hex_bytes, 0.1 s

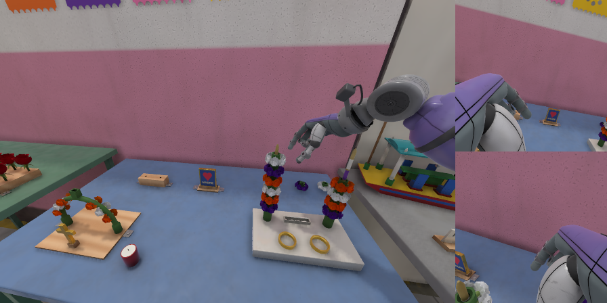R 191 198 410, -50 87 5, 5 -3 100, 40, tips 15 9 124, 15 85 125, 7 43 74, -10 40 66. L -386 89 61, 74 62 25, 15 21 -97, 42, tips 15 -8 124, 15 -86 125, 7 -44 74, -10 -41 66. Base. Head -6 26. Camera 448, 0 43 90, 100 0 0

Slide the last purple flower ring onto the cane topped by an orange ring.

7AD90D85D7DC80483A9628008008008008008008008008008008008008008008008008008008F4800800800800800800800800800800800800800800800800800
